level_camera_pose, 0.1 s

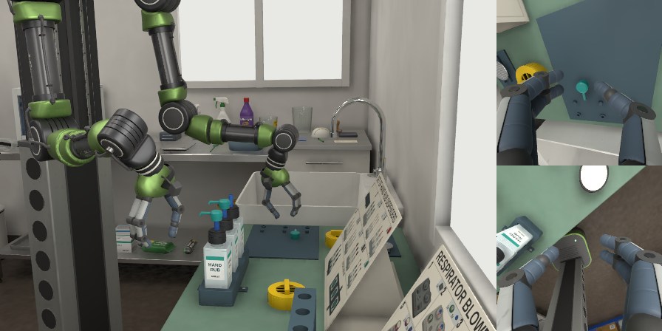R -197 369 1069, 0 100 0, -68 0 -73, 56, tips 0 -37 145, 12 36 146, -12 36 147. L 104 483 1595, 26 96 -10, -87 28 41, 41, tips 0 30 145, 12 -29 147, -12 -29 146. Base. Camera 592, 0 20 98, 100 2 0
R451592517500600500432500427056t500500500i500500500m500500500 L526621649526596490413528541041t500500500i500500500m500500500 B500500500

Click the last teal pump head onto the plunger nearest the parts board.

Rt500500499 L533628658509599496418510557042m500499500
